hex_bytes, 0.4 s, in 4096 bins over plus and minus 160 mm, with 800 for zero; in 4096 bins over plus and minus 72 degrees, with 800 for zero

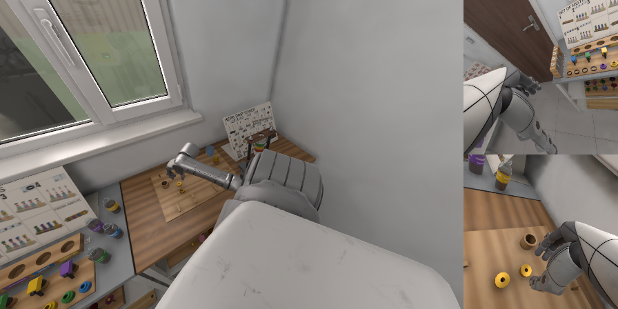R -301 694 532, 1 100 -1, -96 1 29, 39, tips 14 23 134, 26 78 136, 7 78 135, -11 43 71. L -570 402 -388, 0 100 0, 91 0 -41, 104, tips 9 10 133, 25 -112 135, 6 -113 135, -11 -113 131. Base. Head -66 44. Camera 774, 0 70 72, 100 0 0

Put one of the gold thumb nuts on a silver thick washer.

8248308327FE8027FB9EA800800800800800800800800800800800800800800800800800800000800800800800800800800800800800800800800800800800800
